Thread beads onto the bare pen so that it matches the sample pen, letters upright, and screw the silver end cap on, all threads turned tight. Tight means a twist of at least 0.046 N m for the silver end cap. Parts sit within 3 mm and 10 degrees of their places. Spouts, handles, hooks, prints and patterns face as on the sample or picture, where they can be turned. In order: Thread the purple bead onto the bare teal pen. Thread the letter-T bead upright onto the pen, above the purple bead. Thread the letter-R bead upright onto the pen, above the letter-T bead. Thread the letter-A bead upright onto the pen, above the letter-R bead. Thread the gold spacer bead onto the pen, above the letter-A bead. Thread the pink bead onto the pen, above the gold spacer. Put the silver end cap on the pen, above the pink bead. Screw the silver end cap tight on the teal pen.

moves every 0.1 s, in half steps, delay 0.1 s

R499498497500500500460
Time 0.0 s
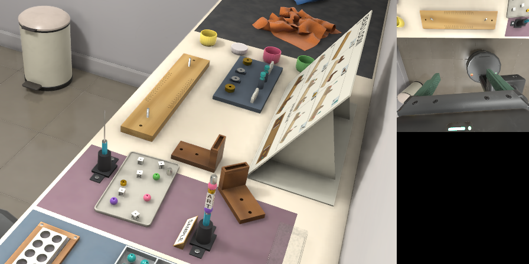C538 R459614541500600500473500404110e379530503

R501502492500498500460
R504510482500496500460
R510520463500492500460
R518530441500486500477
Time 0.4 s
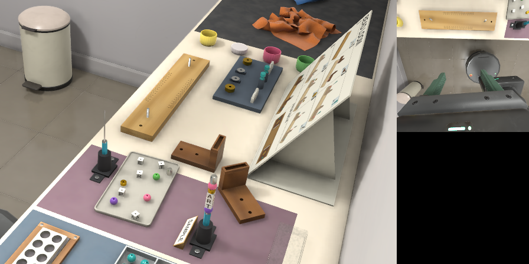C538 R460616538500600500475500403072e379530503

R525540426500480500500
R529546417500478500500
R530546413500478500500
R528546412500478500500
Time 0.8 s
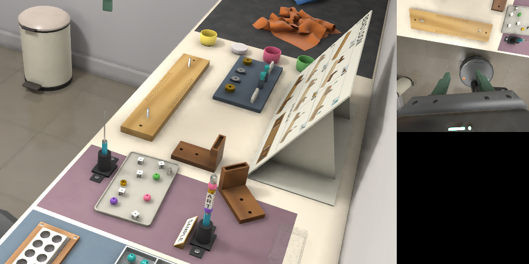C538 R466625522500600500490500400060e383530501

R527548414499478497500
R529548415499478497500
R530548413498478499500
R528548412500476500500
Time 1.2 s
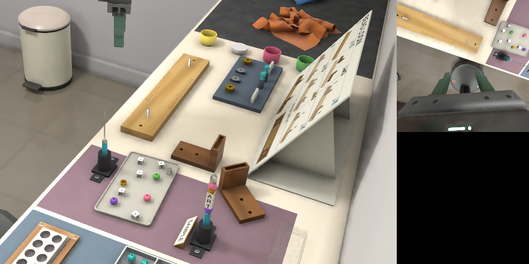C538 R473636503500600500507500400060e391532498

R527548414500476500500
R527546414498478499500
R527546414498478499500
R527546414498478499500
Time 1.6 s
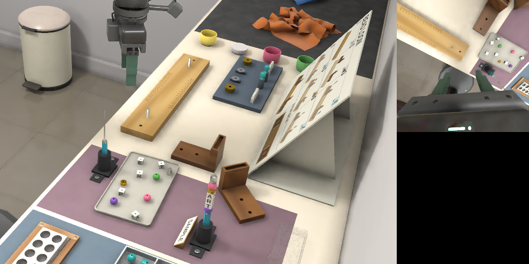C538 R480647483499600500525500403060e402536494

R524544417499480497500
R519540426501480498500
R513532437500484500500
R509526450498488499500
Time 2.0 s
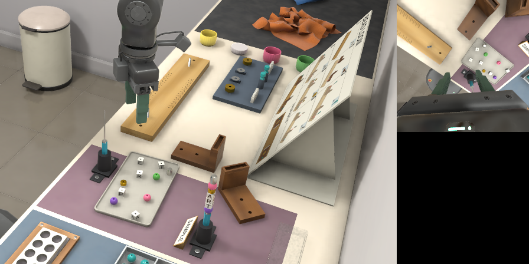C538 R485657466500600501540501408060e414541487

R505518466498490499500
R503510478
R500504487500498500500
hold
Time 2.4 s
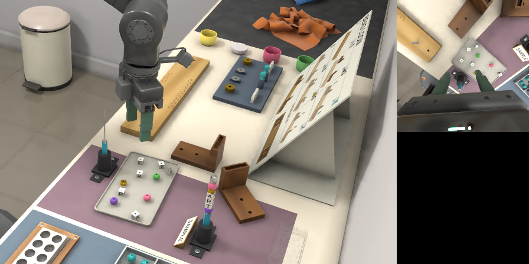C538 R487661459500600500545500411060e418544483

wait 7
R497498501
hold
hold
R499498497500500500464
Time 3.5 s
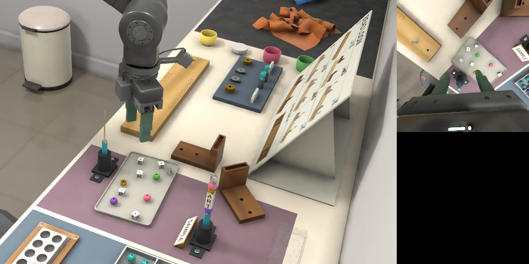C538 R487661459500600500545500411060e418544483

R504500489
R511504474
R519512450500502500500
R522520429
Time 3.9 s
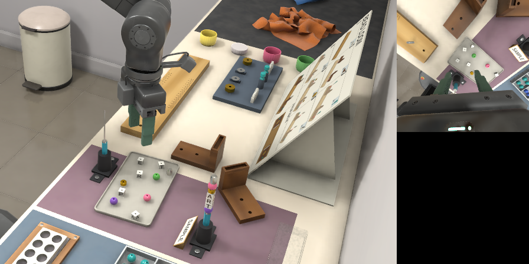C538 R489662455500600500545500411043e420545481

R510532415
R492542413
R467546430
R452544450
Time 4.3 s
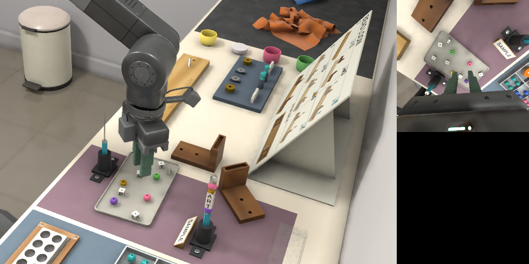C538 R490670436499600500545501411024e426552472

R448536472498498499500
R456528487
R468518495
R480510497501500498500
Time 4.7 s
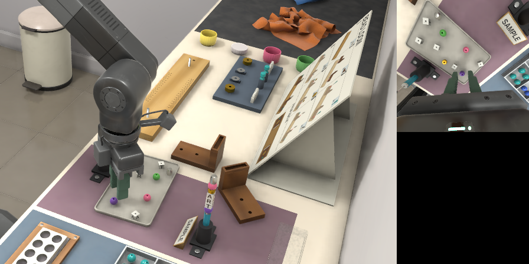C538 R480678430500600500545500411024e426553467

R490504499
hold
hold
R499498502
hold
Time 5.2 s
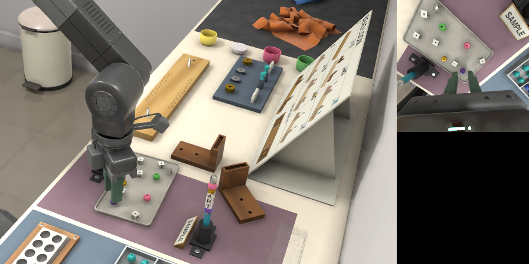C538 R478679430501600500545500411024e425552466

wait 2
R499506502
R499514502
R500518500
R500520500
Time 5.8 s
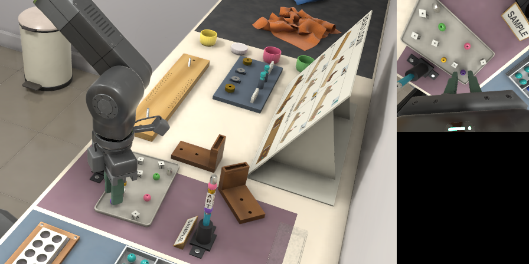C538 R478680430500600500545500411024e426553466

R499516502
R497512501
hold
R500502500
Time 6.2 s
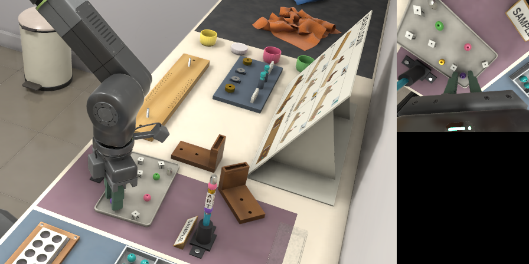C538 R478684430500600500545500411024e428555465

R500500500500500500494
hold
R497498501500500500494
hold
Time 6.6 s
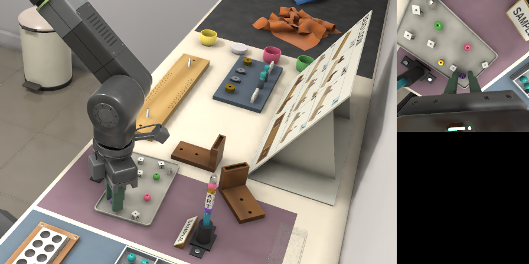C538 R478685430500600500545500411024e429555465

R499498502500500500494
hold
R497500501500500500494
R498500499498500499495
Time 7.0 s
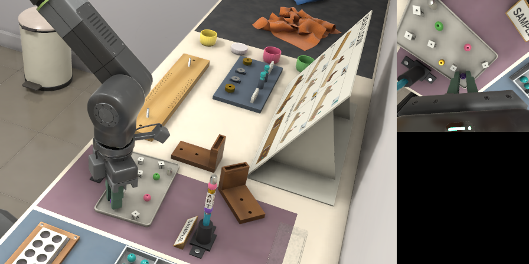C538 R478684430500600500545500411014e429555465

hold
R497500501500500500495
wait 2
R497486501
R500472500500498500500
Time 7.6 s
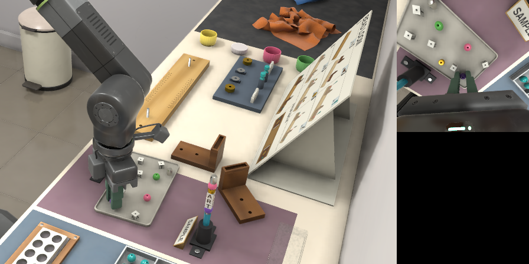C538 R478685430500600500545500411014e429555465

R508450496500492500500
R512434496500484500500
R518426498500474500500
R521424501500468500500
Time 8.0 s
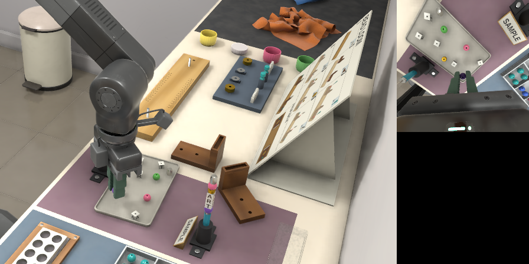C538 R480675429500600500551500414014e424551466

R519424506500466500500
R514424515500464500500
R512422521500464500500
R511424523500466500500
